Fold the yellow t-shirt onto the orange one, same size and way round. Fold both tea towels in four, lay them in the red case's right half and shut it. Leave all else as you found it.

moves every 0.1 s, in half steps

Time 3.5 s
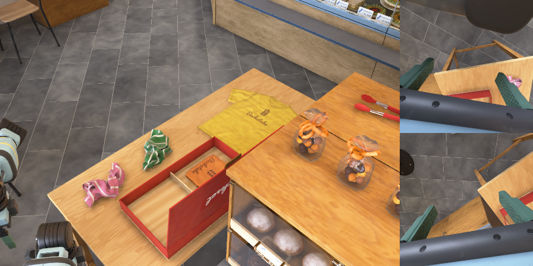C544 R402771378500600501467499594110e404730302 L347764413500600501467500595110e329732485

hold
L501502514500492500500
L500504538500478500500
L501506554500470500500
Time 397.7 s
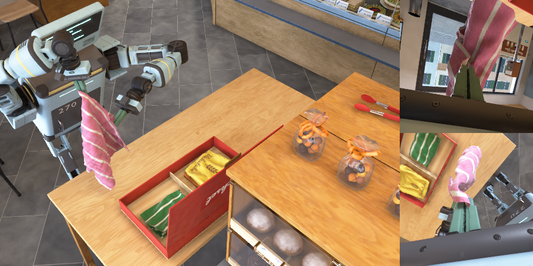C544 R385727534510599502401510501002e310705526 L402781550452538421585497447002e465763662

R498506494510514497500 L533480526519506485500e497468522
R500508496510514497500 L535480528519506485500e497476520
R500506496510514495500e491514479 L535480528519506485500e497480518
R500504496510514497500 L535480528517506487500e497482516
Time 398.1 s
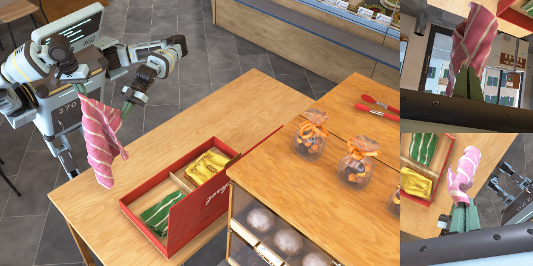C544 R385728534514599509402513512002e308707522 L410776556453553430582496443002e464758666

R500504496508508498500 L521488517511504491500
Re499508490 L508496504504502496500
hold
hold
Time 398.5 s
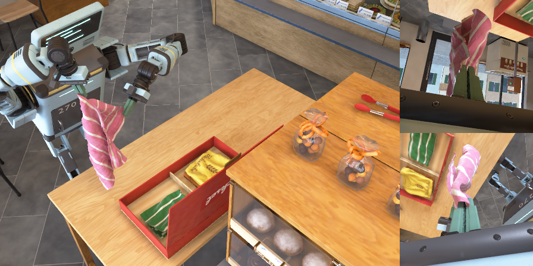C544 R385728533514598511402513515002e308708520 L411775558454557432581496441002e464756667

hold
hold
hold
hold
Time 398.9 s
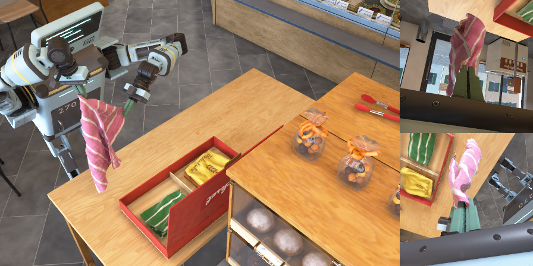C544 R385729533514598511402513515002e308709520 L411775558454557432581496441002e464756667

hold
hold
hold
hold
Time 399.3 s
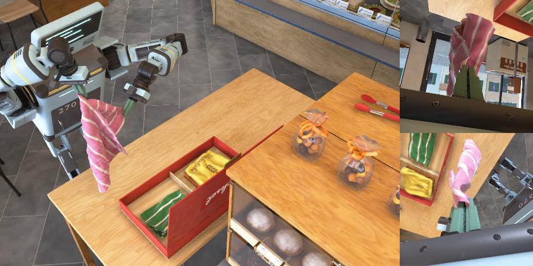C544 R385729533514598511402513515002e308709520 L411775558454557432581496441002e464756667

hold
hold
hold
hold
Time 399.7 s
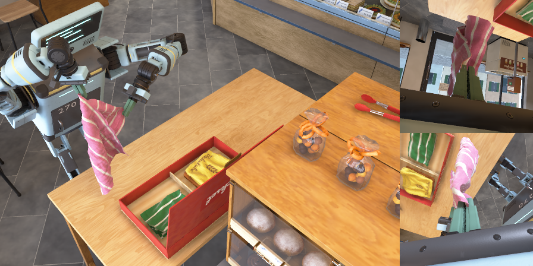C544 R385729533514598511402513514002e308708520 L411775558454557432581496441002e464756667

hold
hold
hold
hold
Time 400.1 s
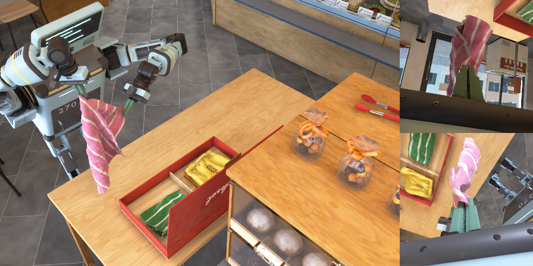C544 R385729533514598511402513514002e308708520 L411775558454557432581496441002e464756667

hold
hold
hold
hold
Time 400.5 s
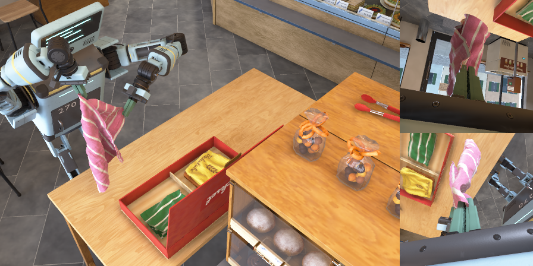C544 R385729533514598511402513514002e308708520 L411775558454557432581496441002e464756667

hold
hold
hold
hold
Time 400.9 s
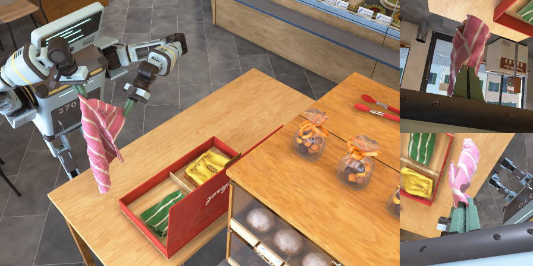C544 R385729533514598511402513514002e308709520 L411775558454557432581496441002e464756667

hold
hold
hold
hold
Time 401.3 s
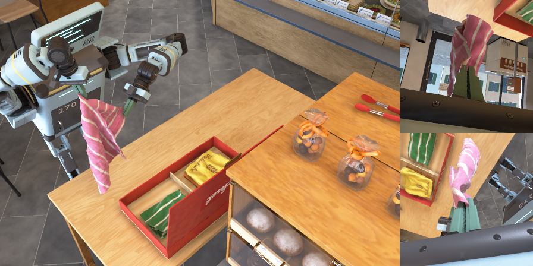C544 R385729533514598511402513514002e308709520 L411775558454557432581496441002e464756667

hold
hold
hold
hold
R498506498504508498500 L511488511508502494500
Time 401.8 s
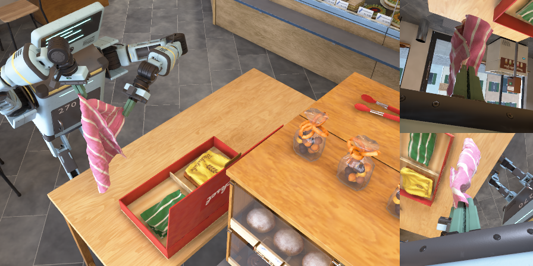C544 R385729533514598511402513514002e308709520 L411775558454557432581496441002e464756667

R498510496508514496500 L525474519515504487500
R496514494510516497500 L529466522519506485500
R496514494512516497500 L529468522519506485500
R498514494512516495500e485520477 L529470522519506485500
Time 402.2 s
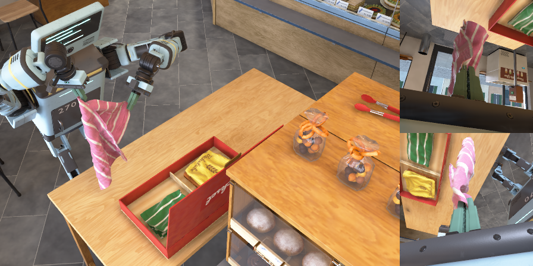C544 R384731532518597516404513526002e305710517 L417769562458569442578495438002e463751666

R498516494510516495500e488528471 L527470522519506485500
R496518494510514497500 L523468517519506485500
R496518494512514497500 L521468515519506485500
R496520494512514497500 L517470513519506485500
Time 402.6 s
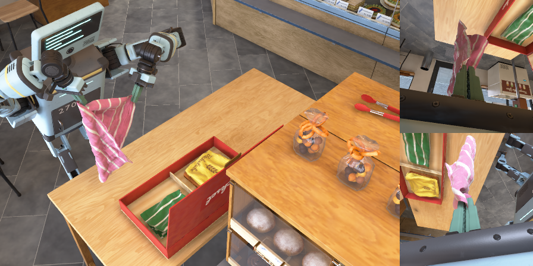C544 R384735531523595522408514538002e301715512 L422762567464581454575496434002e462744662

R498522494510514497500e483524477 L515470511519506485500
R498522494510516497500e485532473 L516470509519506485500
R496524494512516497500 L516470509517506485500
R496528492512514497500 L514470507517506485500
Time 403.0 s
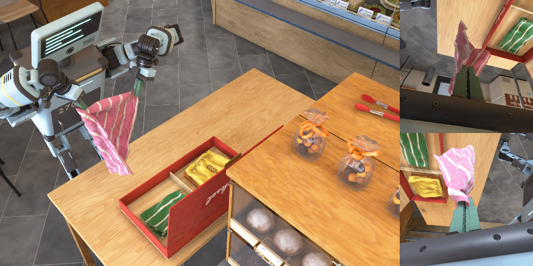C544 R383740530528592527414512549002e298721507 L426755569471590467572498430002e459737656

R496526494510514495500 L510466507517506485500
R496530494510514495500 L510466507519506487500e476458467
R496530494510514497500 L508468504517506487500
R498518496 L506480502511504491500
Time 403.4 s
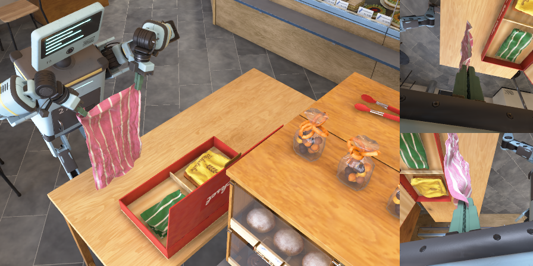C544 R383746528534589531420511559002e292726503 L427748570479596480568500427002e455729649

hold
hold
hold
R498500498
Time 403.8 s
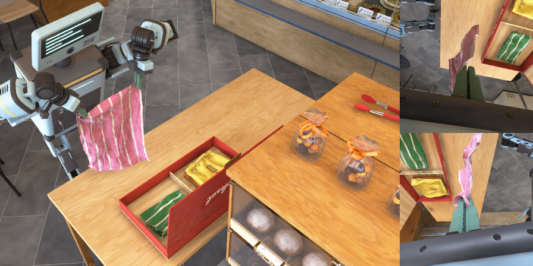C544 R383747529535588532420510559002e292726503 L428747570481597482568500426002e454728648

hold
hold
hold
hold
